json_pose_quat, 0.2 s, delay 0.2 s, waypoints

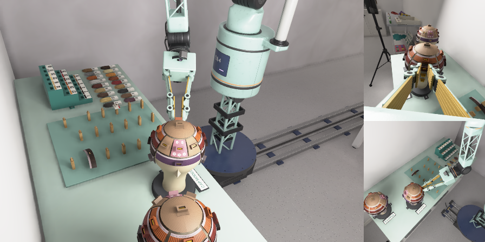R 632 415 248, 40 77 -50, 89 -46 0, 21. Camera 1041 1066 788, -44 -68 -59, -86 50 8
{"arm": {"position": [0.632, 0.415, 0.248], "rotation": [0.260, -0.740, -0.448, -0.429], "gripper": 0.021}}

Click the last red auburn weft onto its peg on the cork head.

{"arm": {"position": [0.632, 0.416, 0.248], "rotation": [0.258, -0.740, -0.449, -0.428], "gripper": 0.038}}
